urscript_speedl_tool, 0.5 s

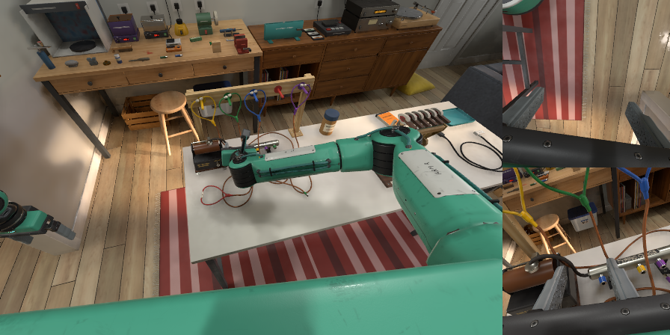R -56 562 540, -17 42 89, 99 7 15, 54. L -592 615 219, 0 100 0, -99 0 -10, 110. Base. Head -6 52. Camera 691, 0 79 61, 100 0 0

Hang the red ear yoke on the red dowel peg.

speedl(in_tool([-0.096, -0.033, -0.061, -0.55, -0.73, 1.09]), a=5) # right
rq_move(130) # right
speedl(in_tool([0.000, 0.000, 0.000, 0.00, 0.00, 0.00]), a=5) # left
rq_move(0) # left
set_base([0.000, 0.000, 0.000])
set_head([0.00, 0.00])
